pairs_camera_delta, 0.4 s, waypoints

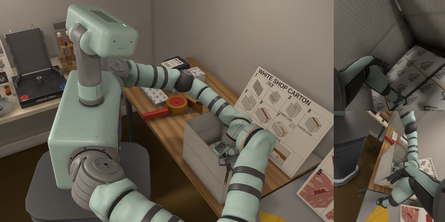R 192 186 882, 1 89 46, -7 -46 88, 53, tips 13 6 104, 18 72 105, 4 72 105. L 195 213 1218, 7 75 66, 87 -37 33, 81, tips 13 12 102, 17 -91 103, 4 -91 105. Base. Camera 997, 0 -77 -64

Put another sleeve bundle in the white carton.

R: position x=+0 y=+0 z=+0 rotation rx=-0.1 ry=+0.0 rz=+0.0 grip=-1 thumb thumb_x=+0 thumb_y=+1 thumb_z=+0 index index_x=+0 index_y=+1 index_z=+0 middle middle_x=+0 middle_y=+0 middle_z=+0 | L: position x=+23 y=-125 z=-85 rotation rx=+1.0 ry=+1.0 rz=-1.3 thumb thumb_x=+0 thumb_y=+0 thumb_z=+0 index index_x=+0 index_y=-1 index_z=+0 middle middle_x=+0 middle_y=+0 middle_z=+0 | base forward=+0 left=+0 turn_left=+0.0
